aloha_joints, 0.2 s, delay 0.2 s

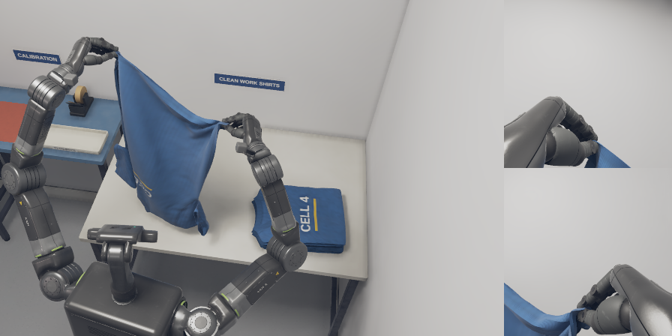R joints 106 32 -26 88 -108 74 -116, 515 -126 1425, 31 87 -39, 87 -9 48, 0, tips 14 41 125, 22 51 126, 5 51 126, -13 47 122, -28 49 110. L joints 146 35 -66 62 72 -62 58, 521 215 1586, 75 -55 -38, -62 -35 -71, 0, tips 15 -41 125, 20 -53 126, 6 -49 126, -12 -47 122, -28 -49 109. Torso joints 216. Base. Camera -467 -479 2444, 63 17 -76, 31 -95 4
[2.547, 0.611, -1.149, 1.077, 1.256, -1.084, 1.004, 0.00, 0.015, -0.041, 0.125, 0.020, -0.053, 0.126, 0.006, -0.049, 0.126, -0.012, -0.047, 0.122, -0.028, -0.049, 0.109, 1.855, 0.550, -0.445, 1.535, -1.891, 1.287, -2.024, 0.00, 0.014, 0.041, 0.125, 0.022, 0.051, 0.126, 0.005, 0.051, 0.126, -0.013, 0.047, 0.122, -0.028, 0.049, 0.110, 0.216, 0.000, 0.000, 0.000]

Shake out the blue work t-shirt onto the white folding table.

[2.573, 0.531, -1.164, 0.990, 1.211, -1.065, 0.982, 0.00, 0.019, -0.075, 0.108, 0.020, -0.034, 0.117, 0.005, -0.038, 0.120, -0.012, -0.048, 0.122, -0.028, -0.049, 0.109, 1.722, 0.564, -0.455, 1.653, -1.867, 1.298, -1.839, 0.00, 0.019, 0.075, 0.109, 0.019, 0.031, 0.117, 0.005, 0.042, 0.121, -0.013, 0.047, 0.122, -0.028, 0.050, 0.109, 0.216, 0.000, 0.000, 0.000]
